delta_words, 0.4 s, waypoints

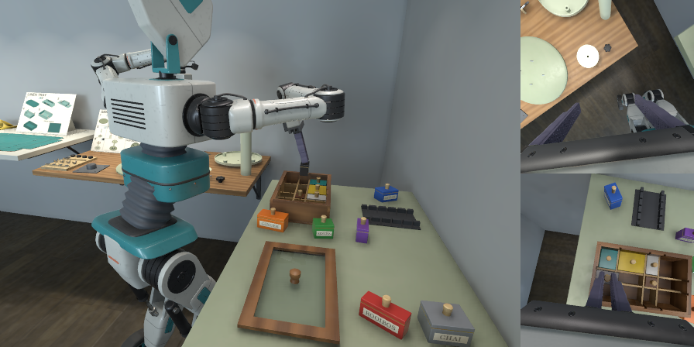R 177 338 1179, 30 95 -6, -21 0 -98, 15. L -348 204 1420, 0 100 0, 78 0 -62, 128. Camera 480, 1 32 95, 100 -2 0

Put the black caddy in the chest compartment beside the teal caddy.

R left 1 down 16 near 2 close 15 L right 0
